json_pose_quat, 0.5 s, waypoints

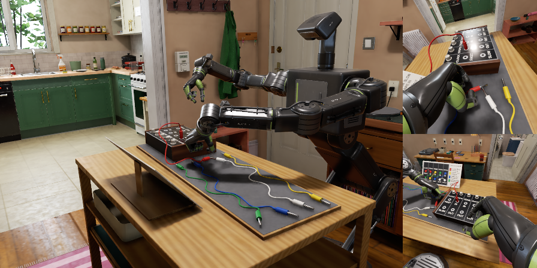R 408 -376 198, -1 58 -81, 100 0 -1, 13, tips 15 27 125, 15 66 125, 6 44 74, -10 40 66, -22 39 59. L 540 -96 54, -38 -16 -91, -34 94 -3, 12, tips 17 -28 106, 17 -67 108, 7 -44 74, -10 -40 66, -22 -39 59. Base. Camera 1120 924 450, -47 -84 -27, -87 49 -3
{"right": {"position": [0.408, -0.376, 0.198], "rotation": [0.221, -0.673, -0.674, -0.212], "gripper": 0.013, "thumb": [0.015, 0.027, 0.125], "index": [0.015, 0.066, 0.125], "middle": [0.006, 0.044, 0.074], "ring": [-0.010, 0.040, 0.066], "little": [-0.022, 0.039, 0.059]}, "left": {"position": [0.540, -0.096, 0.054], "rotation": [0.207, 0.164, -0.963, 0.050], "gripper": 0.012, "thumb": [0.017, -0.028, 0.106], "index": [0.017, -0.067, 0.108], "middle": [0.007, -0.044, 0.074], "ring": [-0.010, -0.040, 0.066], "little": [-0.022, -0.039, 0.059]}, "base": [0.000, 0.000, 0.000]}

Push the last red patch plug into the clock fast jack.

{"right": {"position": [0.408, -0.376, 0.199], "thumb": [0.016, 0.027, 0.124], "middle": [0.006, 0.044, 0.073], "little": [-0.021, 0.039, 0.059]}, "left": {"position": [0.542, -0.100, 0.044], "rotation": [0.202, 0.154, -0.966, 0.049], "middle": [0.006, -0.044, 0.073], "little": [-0.021, -0.039, 0.058]}}
